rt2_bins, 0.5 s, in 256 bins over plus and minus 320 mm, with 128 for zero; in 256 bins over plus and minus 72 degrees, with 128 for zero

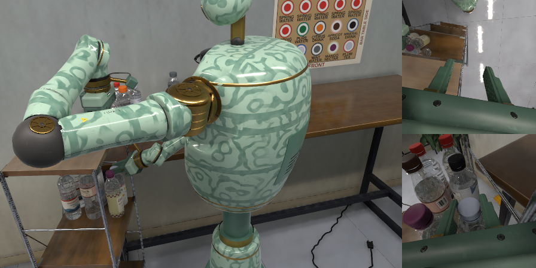R 518 63 1091, 86 33 -40, 36 -93 2, 34. L 251 289 1429, -1 1 -100, -47 88 1, 50. Base. Camera -387 822 1839, 47 -74 -47, -85 -52 -3

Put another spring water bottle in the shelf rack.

0 128 128 128 128 128 128 144 128 128 128 128 128 128 139 128 128 128
